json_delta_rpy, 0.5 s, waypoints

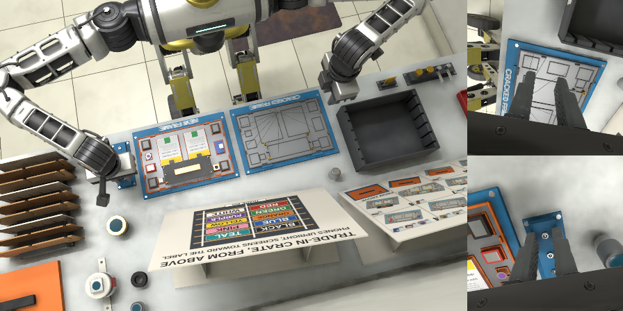R 362 -313 19, 0 0 -100, -1 -100 0, 18. L 310 255 111, 0 0 -100, 100 -1 0, 25. Base. Camera 668 -67 989, -29 5 -96, 25 97 -2

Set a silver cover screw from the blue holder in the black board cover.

{"right": {"position": {"x": 0.0, "y": 1.0, "z": -3.8}}, "left": {"rotation": {"roll": 0.1, "pitch": 0.0, "yaw": 0.0}}, "base": {"forward": -0.1, "left": 0.0, "turn_left": 0.0}}
